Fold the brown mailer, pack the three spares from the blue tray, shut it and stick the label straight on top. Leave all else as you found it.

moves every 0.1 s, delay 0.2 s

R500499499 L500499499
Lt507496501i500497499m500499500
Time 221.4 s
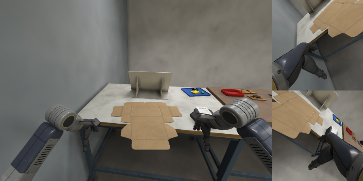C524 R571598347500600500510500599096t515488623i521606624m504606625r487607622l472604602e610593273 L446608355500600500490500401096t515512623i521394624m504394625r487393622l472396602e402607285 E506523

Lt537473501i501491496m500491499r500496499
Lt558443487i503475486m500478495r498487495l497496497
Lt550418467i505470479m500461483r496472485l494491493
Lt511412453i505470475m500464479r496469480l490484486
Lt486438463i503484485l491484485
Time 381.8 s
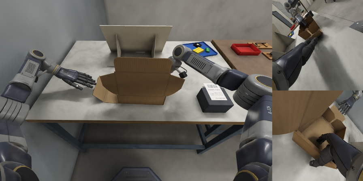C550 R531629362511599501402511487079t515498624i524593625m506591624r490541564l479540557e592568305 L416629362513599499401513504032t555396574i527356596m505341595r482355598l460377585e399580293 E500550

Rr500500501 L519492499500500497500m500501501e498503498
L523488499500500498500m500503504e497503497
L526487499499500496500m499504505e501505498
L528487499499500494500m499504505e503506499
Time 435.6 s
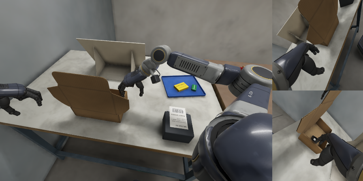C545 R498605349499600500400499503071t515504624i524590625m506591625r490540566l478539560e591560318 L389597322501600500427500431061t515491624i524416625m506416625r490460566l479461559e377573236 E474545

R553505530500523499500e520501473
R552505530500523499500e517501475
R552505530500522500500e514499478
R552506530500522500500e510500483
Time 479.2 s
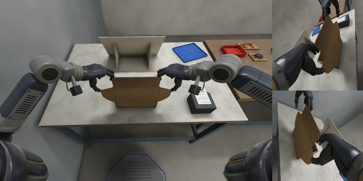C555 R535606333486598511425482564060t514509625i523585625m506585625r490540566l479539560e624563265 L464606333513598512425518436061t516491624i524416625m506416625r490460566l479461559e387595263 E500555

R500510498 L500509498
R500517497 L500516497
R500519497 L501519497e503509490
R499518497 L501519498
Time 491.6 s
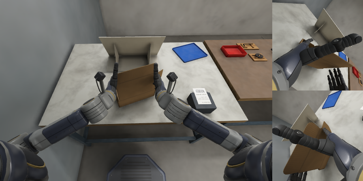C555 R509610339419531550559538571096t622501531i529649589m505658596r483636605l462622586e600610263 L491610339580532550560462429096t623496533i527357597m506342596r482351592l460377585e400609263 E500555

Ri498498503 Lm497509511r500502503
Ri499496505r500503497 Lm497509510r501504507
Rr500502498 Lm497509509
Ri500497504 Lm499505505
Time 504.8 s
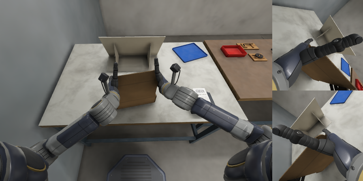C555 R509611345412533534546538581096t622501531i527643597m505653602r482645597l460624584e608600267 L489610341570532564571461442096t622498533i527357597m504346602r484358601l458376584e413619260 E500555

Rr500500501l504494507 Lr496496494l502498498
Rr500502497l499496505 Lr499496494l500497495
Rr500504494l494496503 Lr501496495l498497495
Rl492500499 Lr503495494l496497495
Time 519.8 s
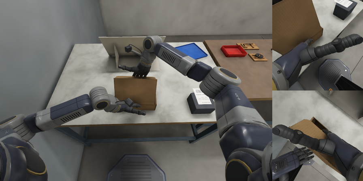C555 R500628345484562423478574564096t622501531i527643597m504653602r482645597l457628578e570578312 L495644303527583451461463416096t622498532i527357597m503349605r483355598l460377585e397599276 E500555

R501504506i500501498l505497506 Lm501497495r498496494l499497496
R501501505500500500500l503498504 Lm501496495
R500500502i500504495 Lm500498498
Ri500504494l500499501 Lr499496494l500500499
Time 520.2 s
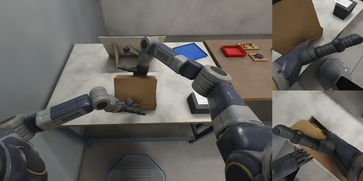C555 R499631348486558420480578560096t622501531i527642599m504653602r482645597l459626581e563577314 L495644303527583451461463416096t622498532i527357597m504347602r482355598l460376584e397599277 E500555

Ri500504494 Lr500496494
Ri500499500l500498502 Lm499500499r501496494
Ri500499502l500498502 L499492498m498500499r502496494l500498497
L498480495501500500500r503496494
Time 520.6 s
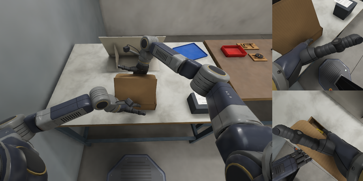C555 R499631349486558420480578560096t622501531i527645595m504653602r482645597l460625583e563577314 L495644303527583451461463416096t622498532i527357597m505346602r481354597l460376585e397599277 E500555

L493470496504502500500m500500501r502496494
Ri500499501 L485464503509504499500m501500501r500496494
Ri500500499 L483463513512504498500r498497496e483481495
Ri500500499 L488467523512505496500r498499498
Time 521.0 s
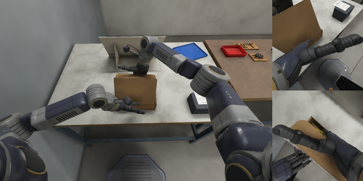C555 R499631349486558420480578560096t622501531i527644597m504653602r482645597l460623585e563577313 L493636303527584453460465415096t622498532i527357597m503346601r484353595l460377585e396597277 E500555

L495475525509504496500r498500500l499498497
Rm501500501 L499485520504502497500r499503503
R501501497503501500500m501498503e507499499 L501494513r500504504
R502504493507503500500i500500501m501497504e520502496 L501500508
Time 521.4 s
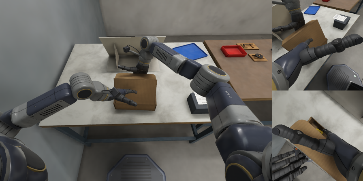C555 R499631349486558420480578560096t622501531i527644596m504653602r482645597l460623585e563577314 L488622312528590466454482413096t622498532i527357597m504346602r482352593l460376585e391590276 E500555

R502505490510504500500m500500501 L501502506r500501502
R500506488512502500500m500502498r500502498 L501504506r498500501
R498505489510500500500 L501506508m497498497r495499500
Rm499501498 L500509511m494495493r491495493
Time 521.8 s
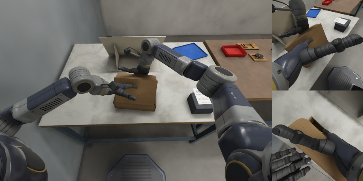C555 R500633348484565426483572567096t622501531i527644596m505651605r482644598l460623585e570577312 L488620316529590467452484414096t622498532i527357597m506348604r485357600l460376584e391590277 E500555

R496499495501499501500i500500499r500499501 L500510513m489493491r488493490
R497497497500499500500 L500511513m488491488r488497495
R499496500497499500500i501501498 L500509510m488494491r491497494
R500496501495499500500t501501496i501499500 L499509508m488497495r496496494
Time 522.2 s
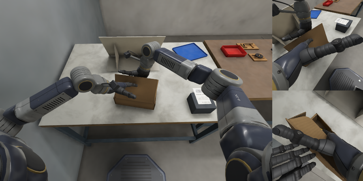C555 R500634346483569430483568572096t622501531i526644597m504653603r482645597l460623585e573579311 L488622320530590469452486413096t622498532i527357597m505347602r481357600l460376584e392591278 E500555

R500497501496499500500t500501496i501498502 L499508507m488501501r505495494
Rt500500495i500497504 Lm488505506r511495494
Rt498497494i500496506 L499504502497498502500m489506507r509495494
Rt499497494i499496506 Lm492510511r503496495
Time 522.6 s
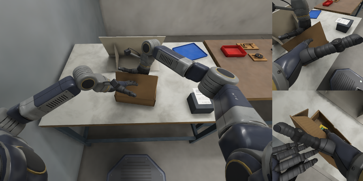C555 R500633347483564426483573567096t623505529i527644596m504653602r482645598l460623585e569578312 L488624323530590469451487414096t622498532i527357597m504342595r476355597l460376584e393591279 E500555

L499503500m496509508r499498497
Lm503504503r496498497
Rt500498513i500504495 Lm506497497r492498496
Rt500499512 Lm506493493r488500498
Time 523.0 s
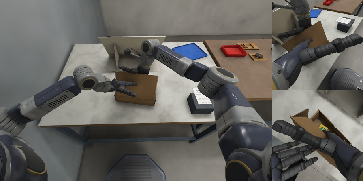C555 R500633347483564425483573567096t622502522i526640601m504653602r482645598l460623585e569578312 L488625323529590469452486413096t622498532i527357597m497354609r486352594l460376584e393591279 E500555

R500498499501500500500t500498511i501504495 Lm504494494r488501500
R498496505505504501500t499499507i501504495 Lr489505504l500499499
R496494511510508502500t499498503i502504494 Lr489507507
R498493513513507502500t499497497i502504494 Lr494507507
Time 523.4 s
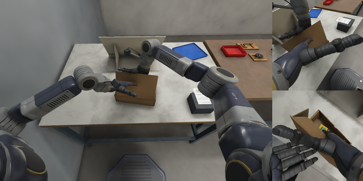C555 R499633348482565426484572567096t622503535i526644597m504653602r482645598l460623585e570578312 L488625323529590469452485413096t622498532i527357597m504347603r482353595l460376584e393591279 E500555

R501494511516502501500t500499495i502504495 Lr501504505
R502495507514500501500t501500495i501504494 Lm499499500r509499501
R501496503508500501500t501501497i500504494l501500500 Lm498499499r508495496l500501501
Ri498499501l501500501 Lm496499499
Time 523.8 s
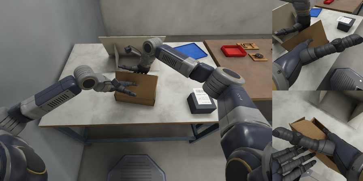C555 R499631353476576440488559580096t621500534i528647593m504653602r482645598l460623585e574578311 L488625323529590468453484413096t622498532i527357597m506347602r474361602l460375583e393591279 E500555

Ri498496506l502499502 Lm495499499r501496495l500501501
R500499500501500500500i499494508l501498503 L500500499500500500500m495500498l500501501
R501497501506500500500 Lm494497495r500495494
R502495504511499501500i500497503l499499500 Lm495496494r500496495
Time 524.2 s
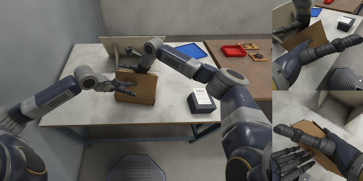C555 R499630355476580445487553584096t623504533i527647592m504653602r482645598l461623586e576578310 L488625323529590468453484413096t622498532i527357597m505347602r482357600l460376584e393591279 E500555

R503494505514499501500l497503496 Lm497495494
R503491505516499501500l497503496 Lm501495494r499496494
R503486504517498501500l497503495 Lm504495494r499498497
R503481501516498501500l499503495e516494494 Lm507496494r500500499
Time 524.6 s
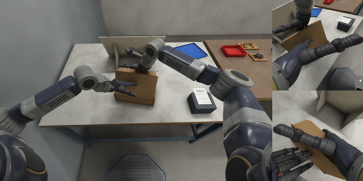C555 R500629357476587456486541590096t623504533i527643596m504653602r482645598l460622586e580578309 L488625323529590468453484413096t622498532i527357597m501346602r482353595l460377585e393591279 E500555

R504477496513498501500l500503495e517492494 Lm508496494
R505476491510498502500l502499502e516495493
R504480487506498501500l502496505e513496494 L501499499m502501500
R503484486504499500500e509495496 Lm496502503
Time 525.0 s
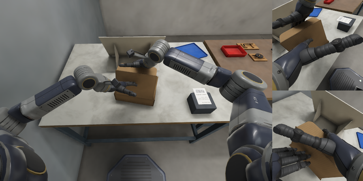C555 R501622359475594477482519597096t623504533i527643596m504653602r482645598l458627579e587576306 L488625323529590468453484413096t622498532i527357597m508342596r482354596l460377585e393591279 E500555

R502489488l501498503 Lm495505506
R501494492501500500500 Lm495504506
R500497495
hold
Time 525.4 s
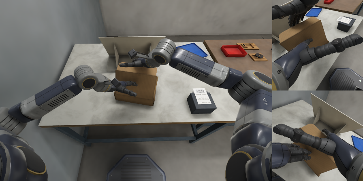C555 R502614353475595484480511597096t623503533i527643597m504653602r482645598l460623585e592574304 L488625323529590468453484413096t622498532i527357597m506344599r483355597l460377585e393591279 E500555

Lm500501501
hold
R498502499501500500500 L496499498
R490514500506503499500 L480498495
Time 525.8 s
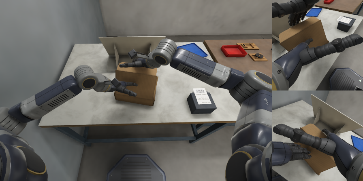C555 R502614353475595484480511597096t623503533i527643597m504653602r482645598l460623585e592574303 L488625323529590467453484413096t622498532i527357597m504347602r483355597l460377585e393591279 E500555

R483524499512505498500 L465497494
R484522497516504498500 L458500499
R490517495517501497500i500499502e494513499 L457503504e485496472
R494515496517500497500i500500501l500499500e496512498 L458504506e488495475
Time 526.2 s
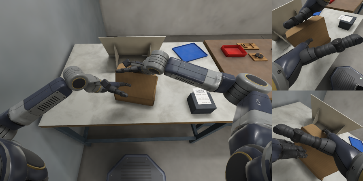C555 R498621354476597497485500599096t623503533i527644596m504653602r482645598l460623585e589577304 L477625322529590468453484413096t622498532i527357597m504347602r483355597l460377585e389591272 E500555

R496515498516500497500l500500499 L462503507e492497480
R496514499514500497500l501500500 L478502504e496498490
R497514500511500498500l501499501
R499512501508500499500i501502497l502498503
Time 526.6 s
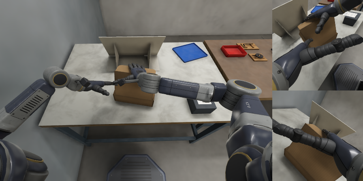C555 R495628354481596521485476596096t623503533i527644597m504653602r482645598l459623584e587584303 L460626325529590468453484413096t622498532i527357597m504347602r483355597l460377585e384590260 E500555

R500510503505500499500i501504495l502497504 L501499499
R501511505501500500500i500501499l502497504
R502513507497500501500i500498502l501497504
R502515510495500502500i500498503l499498503
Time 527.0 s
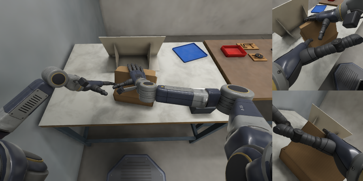C555 R494631356483593532484465592096t623503533i527647593m504653602r482645598l461622586e585588302 L460626325529590468453484413096t622498532i527357597m504347602r483355597l460377585e383590260 E500555

R502517512494500503500l498500500
R503519513493500503500l496503497
R503519513493499504500i500502497l497503496e501499500
R503512510494500504500i500503496
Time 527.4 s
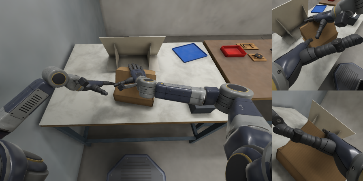C555 R495636361483595526484472595096t623503533i527645595m504653602r482645598l460620588e585588303 L460626326529590468453484413096t622498532i527357597m504347602r483355597l460377585e383590260 E500555

R503509507494500503500i500502498l500503495
R503507507494500502500l503504495
R503507507494500502500i500498502l504504495
R502506505495500502500i500497504l502503495
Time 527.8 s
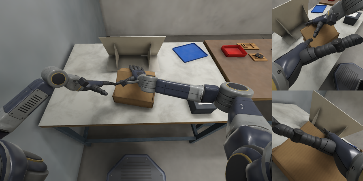C555 R496641365480597517485480597096t623503533i527647593m504653602r482645598l459624583e584586303 L460626325529590468453484413096t622498532i527357597m504347602r483355597l460377585e383590260 E500555

R501504503l500499501
R501502501499500501500l499498502
Rl498500500
Ri500500499
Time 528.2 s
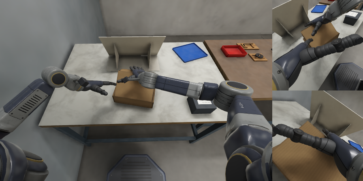C555 R496643366479597512485484598096t623503533i527644597m504653602r482645598l461625583e584586304 L460626325529590467453484413096t622498532i527357597m504347602r483355597l460377585e383590259 E500555

hold
R501498499499500501500i499500500l500499500
R504490498493500501500l500499501
R506482497488500502500i500500501l501498503e505478507 L504499500
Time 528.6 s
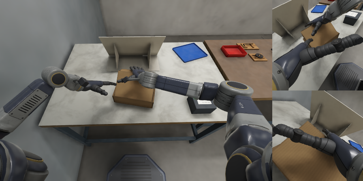C555 R497643366479597512485485598096t623503533i527644596m504653602r482645598l459626582e584586304 L460626325529590468453484413096t622498532i527357597m504347602r483355597l460377585e383590259 E500555

R507480497486500503500e506476507 L518497502500503500500
R507482496485500503500e504481505 L532496505500505500500
R507484497485500503500i500501498l500500499e503486503 L538496507500506500500
R507487497486499503500e501489503 L537498507500506500500
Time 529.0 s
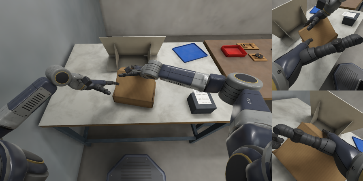C555 R499636365476597494485502599096t623503533i527644597m504653602r482645598l460624585e586578306 L465626326528590466450484415096t622498532i527357597m504347602r483355597l460377585e384589263 E500555

R506490496488499503500i500502497l499502497 L532500505500505500500
R504490497490500503500i500504495l499503496 L526501504500504500500
R503493497492500501500 L519501502500503500500
R502495497495500501500i500503497 L513501501501502500500
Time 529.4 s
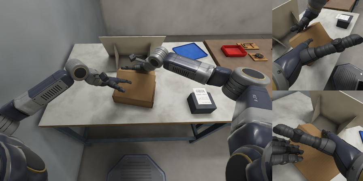C555 R501631362472593475484521596096t623503533i527643598m504653602r482645598l460623586e587574307 L479625329525590464443483419096t622498532i527357597m504347602r483354597l460377585e390588277 E500555

Ri500499500 L506500500501501500500
Ri500498502
Ri500498503
L500500499
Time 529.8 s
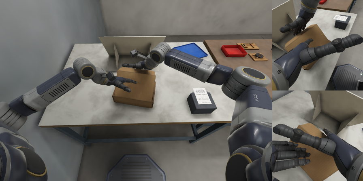C555 R502629362470590469484527595096t623503533i527645595m504653602r482645598l460625583e587573307 L484626330524590463441483421096t622498532i527357597m504347602r483354597l460377585e394588282 E500555

R499499499 L503500499
R497498496i500500499 L512501500
R496499493499500500500i500501498 L520502501
R496504493497500500500i500502497 L517503502
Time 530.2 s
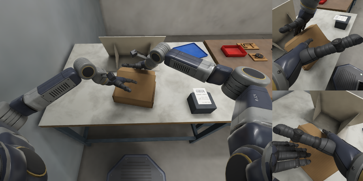C555 R501629361470590469484527595096t623503533i527644597m504653602r482645598l460625583e587573307 L486626330524590463441483421096t622498532i527357597m504347602r483354597l460377585e395589284 E500555

R496509494494500501500i501504495 L509504503
R496509494490501500500 L503504503e503498504
R496506494487501499500i502504495l500501498 L501503502r499496494
R496502494485501499500l499503495 L500502501r498496494
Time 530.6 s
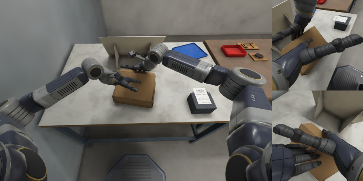C555 R499632359470587461485536592096t623503533i527646594m504653602r482645598l460625583e583575308 L491628332524590463441483421096t622498532i527357597m504347602r483354597l460377585e398589287 E500555

R497498494484502499500i500499501l500503495 Lr497496494
R497495493483502498500 L500501500r496496494
R498494493484501498500l500503495e480493509 Lr495496494
R498495494486501498500i499503495r501500500l500502496 L500500500r494496494
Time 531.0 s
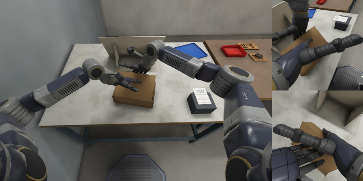C555 R498632356470578445487554583096t623503533i528646594m504653602r482645597l459626581e578575310 L491628332524590464441484421096t622498532i527357597m504347602r483354597l460377585e398589287 E500555

R498495495488501498500i499504494l500500499
R498496496491500499500l500499502 Lr494496494
R499497497494500499500i499504494m501500500r500499501 Lr496496494
Ri500502497r499498502l499501498 Lr498496494
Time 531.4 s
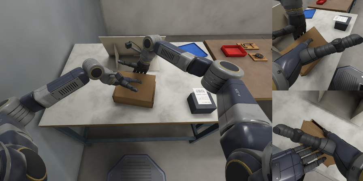C555 R497629354471566430490570570096t623503532i527647593m504653602r483646597l460626581e570572313 L491628332524590464441484421096t622498532i527357597m504347602r481352594l460377585e398589287 E500555

R500499498i501499501m501500500r499498503 Lr500497496
Ri501497504m501500501r499497503l498502497 Lr503498497
Rr500497503l498503495 Lr504500500
Ri501502497m500500501r500497503l499502496 Lr505501502
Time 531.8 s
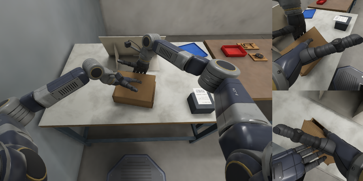C555 R496628353472563428491573568096t623503532i526647593m505653602r482645597l459626581e568572314 L491628332524590464441484421096t622498532i527357597m504347602r480349589l460377585e398589287 E500555

Ri502504494m499500499r501499501l501499502 Lr503502503
Rm499504494r501501499l502496507 Lr500502502
Ri500502497m498505494r502503497l502495507 Lr496503503
R501501498499500500500i499500500r501503497l501497504 Lr492506507
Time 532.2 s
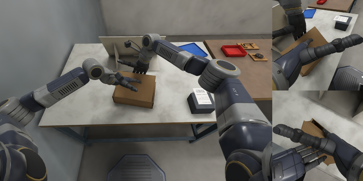C555 R496628353472563428491573568096t623503532i528647593m505654602r482643600l458628579e568572314 L491628332524590464441484421096t622498532i527357597m504347602r486350591l460377585e398589287 E500555

R503503498497500500500i499499501m499504494r500502498l501498503 L500502501r490512512
R503505499496500500500m500498502r499500500l501496504 L499505503r490511511
R503505501495500499500i500501498m501495506r499499501l500496504 L499506504r492510509
R503506501495500499500i501504494m501492510l499498502 L498507506r496505506
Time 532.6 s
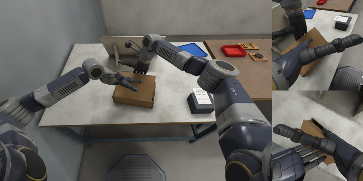C555 R497629354472562427491574566096t623503532i527646594m503659595r483646596l460625583e567572314 L491629333524590464441484421096t622498532i527357597m504347602r480357598l460377585e398589287 E500555

R503507499i501504494m500488513l499497503 L497508508r501503504
R502507498i500503496m497488513l499497503 L497509508r506499500
R501507496i500501499m494488512l499496504 L497509507r508492491
Ri499500500m490489510l500497503 L497508505r508490488
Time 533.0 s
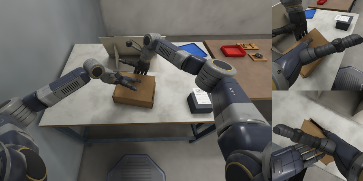C555 R498629356472562427491575566096t623503532i527646593m508654601r482645597l460623585e565572315 L490631336524590464441485421096t622498532i527357597m504347602r480362605l460377585e399590288 E500555

Ri500498502m488492507l501498503 L499507504r504490488
R501505494493500500500i500498502m488495504l503498503 L501506503r495491488
R502501497491500500500i500497503m488498502l504498503 L501506502m498500499r493498498
R502497500490500500500m489500499l504499502 L501506501m496500499r494504505
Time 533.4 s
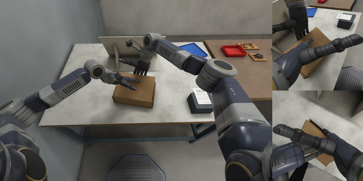C555 R498629356472562427491574567096t623503532i527645595m504650605r482645597l459622586e566572315 L490634338524590464441485421096t622498532i527357597m506347602r488350591l460377585e400591288 E500555

R501491502492500501500m496504495l503500501 L501505501m494500499r496506508
R501486503m507507492l500500499 L500505501m492499499r495507508
R502485505501500500500m512507492l497502497 L500506500m494501501r493510511
R504485507504500500500m512503497l494502496 L500507500m497503504r493512512
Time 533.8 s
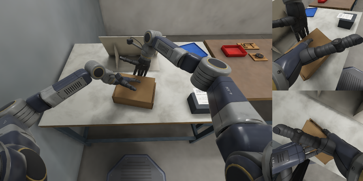C555 R499627357472556422490579560096t623503532i527643596m495653602r482645597l463623586e561571315 L490635338524590464441485421096t622498532i527357597m503347601r484351593l460377585e400592287 E500555

R510483507507500501500m506498502l495503496 L501508500m503501501r495512511
R517482504510500502500m500496505l498503496e531491496 L501509501m505499500r499509508
R523483498512500504500m497497504l501502497 L501512501m505498498r503502503
R523486494512499505500l502500500 L501515501r507497498e504502501
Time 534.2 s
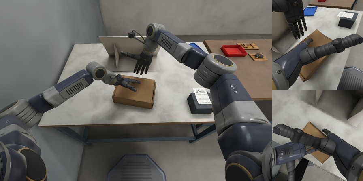C555 R502620360472562427490574567096t622503532i527643597m507656599r482645597l458624584e563568316 L490638339524590464441484421096t622498532i527357597m500348603r478361603l460377585e401593287 E500555

R514492495507499504500l502498502 L501514500r509493493
Rl501498503 L500512499r509489487
R499501499500500500500 L500510500r504490487
L500507500r496493489
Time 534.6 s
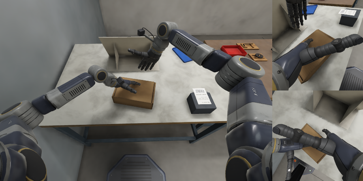C555 R509616360468570435485563576096t622503532i527643597m504654602r482645597l460624584e579567312 L490644341524590464441484421096t622498532i527357597m504346602r487356598l460377585e402595287 E500555

L500504499m498502502r493500500
R501499499 Lm496503504r494503504
Lm495504505l501501501
Lm494505506r496500500
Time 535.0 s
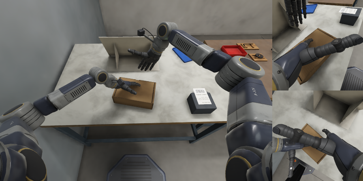C555 R509616360469570435485564576096t622503532i527643597m504654602r482645597l460623585e580567312 L490646340524590464441484421096t622498532i527357597m506346600r485350591l460377585e403596287 E500555

R504499498501499500500 L500499499m495505505r494497495
R515498493505494500500 L500491499m498504504r494496494
R528496487510488500500 L500483499m500502501r498498496l499499499
R539494482514484500500 L502475499500500500500m503498498r502501502
